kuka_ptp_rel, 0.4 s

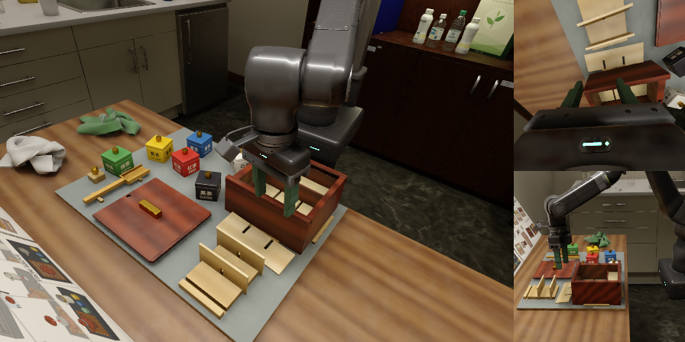R joints -17 42 74 7 65 31, 594 121 164, -5 9 -99, -29 -95 -7, 62. Torso joints 486. Base. Camera 974 274 539, -70 -36 -61, -51 86 8

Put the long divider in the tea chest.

PTP_REL {A1 -0.21, A2 1.78, A3 -2.57, A4 0.85, A5 2.38, A6 -16.10}
